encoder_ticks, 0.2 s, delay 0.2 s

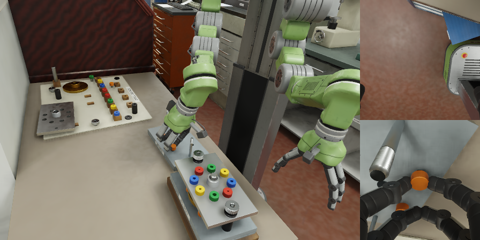R joints -43 40 20 40 105 143 150, 520 111 47, 6 -35 -94, 98 20 -1, 13, tips 19 -15 146, 18 15 146, -18 6 143, -18 -4 143. L joints 44 -24 80 58 116 153 161, 358 467 72, 0 0 -100, 0 -100 0, 126, tips 18 74 147, 18 -74 147, -18 -74 147, -18 74 147. Torso joints 742. Base. Camera 914 590 520, -57 -63 -53, -77 64 7
1559,2500,2276,2509,3242,3681,3754,13,19,-15,146,18,15,146,-18,6,143,-18,-4,143,2551,1780,2956,2713,3363,3790,3884,126,18,74,147,18,-74,147,-18,-74,147,-18,74,147,742,0,0,2048

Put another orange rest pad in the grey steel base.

1560,2497,2275,2512,3244,3678,3755,0,19,2,138,18,-9,135,-18,-10,135,-18,11,135,2551,1780,2956,2713,3363,3790,3884,126,18,74,147,18,-74,147,-18,-74,147,-18,74,147,742,0,0,2048
